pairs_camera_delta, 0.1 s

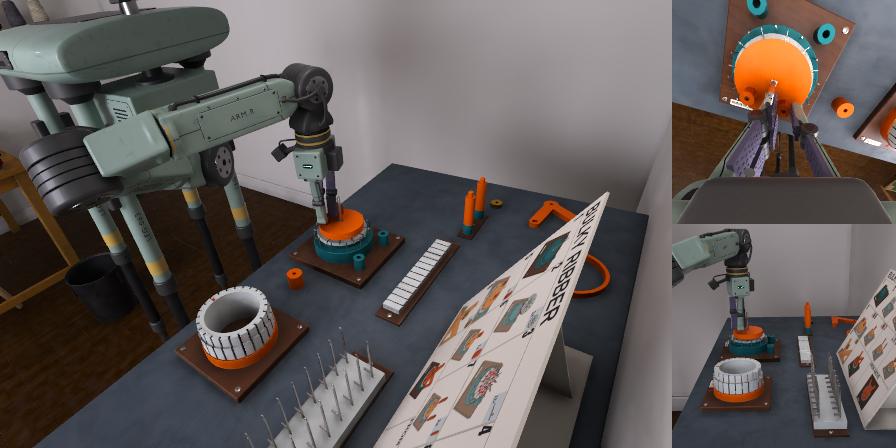R -24 -25 786, 11 83 55, -31 56 -77, 16. Base. Camera 516, -11 -82 -55

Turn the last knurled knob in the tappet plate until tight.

rotation rx=-0.1 ry=-0.4 rz=-0.3 grip=+13 | base forward=+0 left=+0 turn_left=+0.0
